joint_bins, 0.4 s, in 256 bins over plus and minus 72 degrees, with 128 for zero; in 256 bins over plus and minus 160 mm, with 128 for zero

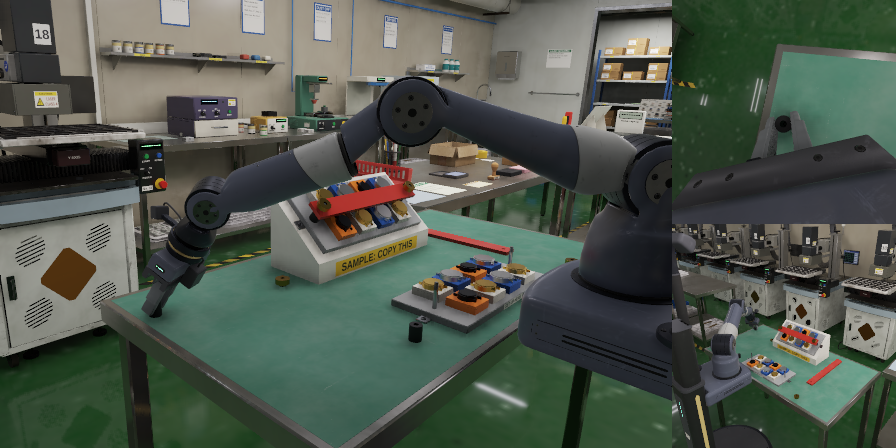R joints -40 82 30 -11 38 21, 666 480 23, 47 24 -85, 45 -89 0, 21. Torso joints 527. Base. Camera -129 871 404, 66 -70 -27, -72 -69 3

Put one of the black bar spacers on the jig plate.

128 125 131 129 127 126 27 128 128 128 128
